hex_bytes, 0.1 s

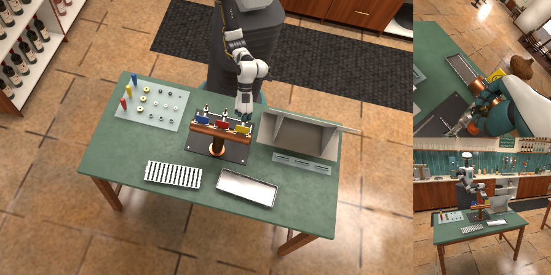R 250 1313 780, 1 100 -3, 1 -3 -100, 13, tips 15 32 124, 24 61 125, 6 59 125, -10 43 56, -22 42 51. Base. Camera 1552, 5 89 45, 100 -6 0

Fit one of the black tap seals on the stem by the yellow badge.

7FF80081E800800800FFF800800800800800800800800800800800800800800800800800800
